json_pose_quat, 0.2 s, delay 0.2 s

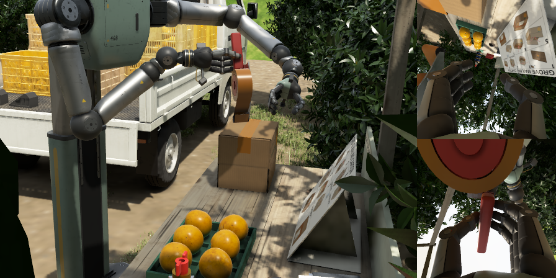R 473 179 480, 78 63 0, -52 63 -58, 18, tips 0 -19 145, 23 19 145, 0 16 146, -23 12 146. L 635 257 315, 25 -84 -47, 91 37 -17, 50, tips 0 35 145, 23 -33 147, 0 -33 147, -23 -33 146. Base. Camera 1266 -1306 683, -49 82 -28, 85 52 3
{"right": {"position": [0.473, 0.179, 0.480], "rotation": [0.705, -0.428, 0.565, 0.025], "gripper": 0.018, "thumb": [0.000, -0.019, 0.145], "index": [0.023, 0.019, 0.145], "middle": [0.000, 0.016, 0.146], "ring": [-0.023, 0.012, 0.146]}, "left": {"position": [0.635, 0.257, 0.315], "rotation": [0.379, 0.445, 0.735, -0.344], "gripper": 0.050, "thumb": [0.000, 0.035, 0.145], "index": [0.023, -0.033, 0.147], "middle": [0.000, -0.033, 0.147], "ring": [-0.023, -0.033, 0.146]}, "base": [0.000, 0.000, 0.000]}

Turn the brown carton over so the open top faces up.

{"right": {"position": [0.473, 0.180, 0.481], "rotation": [0.705, -0.430, 0.563, 0.023], "gripper": 0.003, "thumb": [0.000, 0.003, 0.136], "index": [0.023, -0.007, 0.133], "middle": [0.000, 0.010, 0.145], "ring": [-0.023, 0.006, 0.144]}, "left": {"index": [0.023, -0.032, 0.147], "middle": [0.000, -0.032, 0.147]}, "base": [0.053, -0.092, 0.067]}
